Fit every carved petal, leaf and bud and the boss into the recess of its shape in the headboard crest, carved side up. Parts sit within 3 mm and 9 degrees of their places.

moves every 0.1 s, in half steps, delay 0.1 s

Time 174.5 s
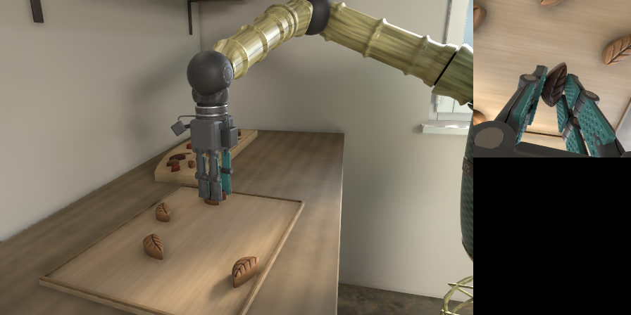C517 R487571426500600499550501586025e553479516

R494500630503516500500
R492498629503516500500
R493498626501516499500
R494500627501516499500e552516572
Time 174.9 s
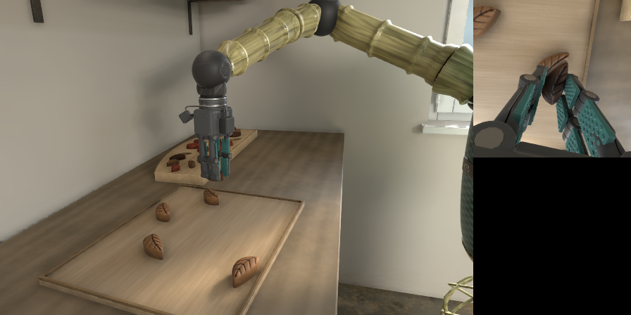C517 R485571455500600500561501579025e565479535

R492500629500516500500
R492500629500516500500
R494498627503516500500
R494498627503516500500
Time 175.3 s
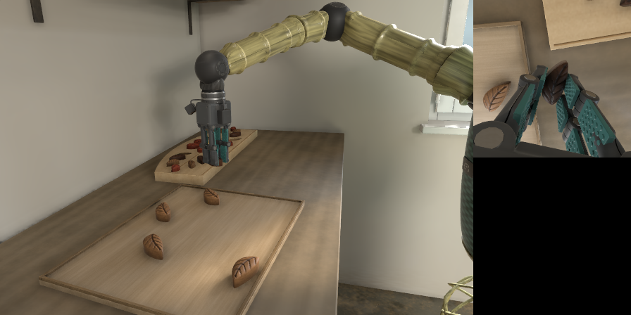C517 R484571484500600499570501571025e577483550

R492498629500516500500
R494500627500516500500
R492500629503516500500e541520538
R493498626503516500500
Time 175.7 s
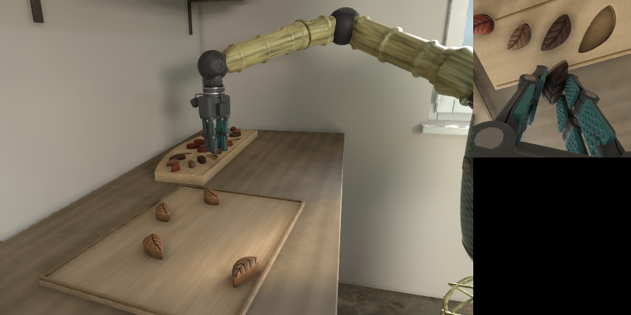C517 R483571513500600499579500562025e588486561

R493498626501516501500
R494498627501516501500
R492500629501516499500
R491500627501516499500
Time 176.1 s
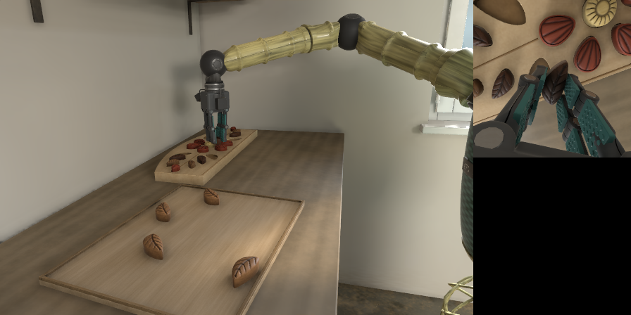C517 R482571541500600499586500552025e596490568

R493498626501516501500
R492498629501516501500
R492498629503514500500
R491502627503514500500
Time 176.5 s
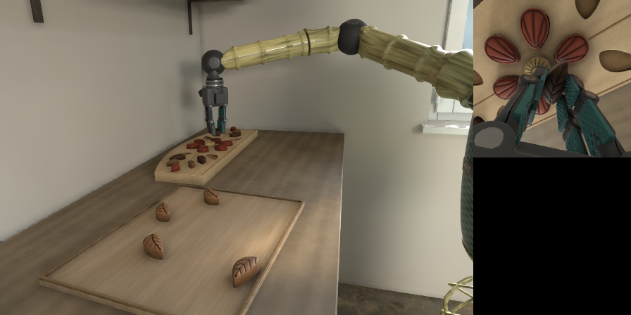C517 R480571570500600499591500541025e599494571

R491500627501512501500
R491504619501510501500
R493512606504508502500
R494518583
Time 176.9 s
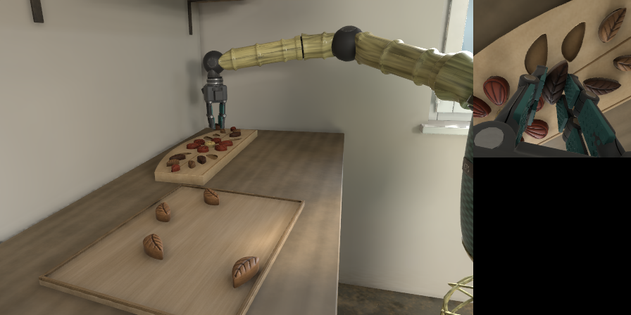C517 R479573598500600498595500532025e596499571

R494516555503502500500
R495510527
R496502507
R499498499501500501500
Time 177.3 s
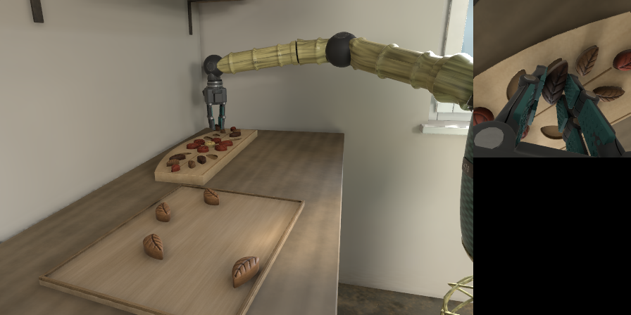C517 R478576609501600500595500531025e591504569

hold
hold
hold
hold
R497498494
